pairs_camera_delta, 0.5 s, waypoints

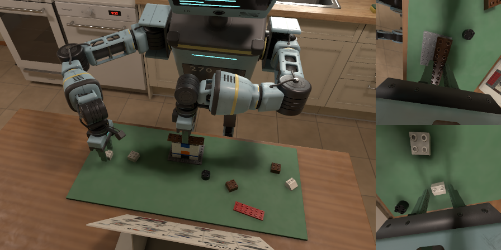R -299 101 1016, -1 69 72, -16 71 -68, 47. L -6 40 959, -2 70 72, -16 71 -69, 25. Base. Camera 843, 1 -69 -72

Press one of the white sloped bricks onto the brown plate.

R: position x=+0 y=+4 z=+2 rotation rx=+0.0 ry=-0.3 rz=-0.4 grip=-31 | L: position x=+0 y=+3 z=+3 rotation rx=+0.4 ry=-0.1 rz=-1.0 grip=-15 | base forward=+0 left=+0 turn_left=+0.0
